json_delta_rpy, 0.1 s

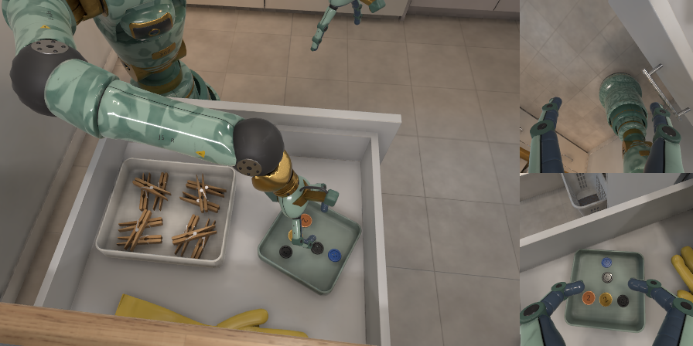R 625 -47 96, 51 26 -82, 45 -89 0, 37, tips 0 -25 84, 0 24 85. L 408 182 172, 0 0 -100, 0 -100 0, 83, tips 0 50 96, 0 -49 97. Camera 730 -233 591, -40 30 -87, 63 78 -1

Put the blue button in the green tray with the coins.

{"right": {"position": {"x": -4.6, "y": -2.0, "z": 9.6}, "rotation": {"roll": -0.4, "pitch": 0.8, "yaw": 0.0}}}
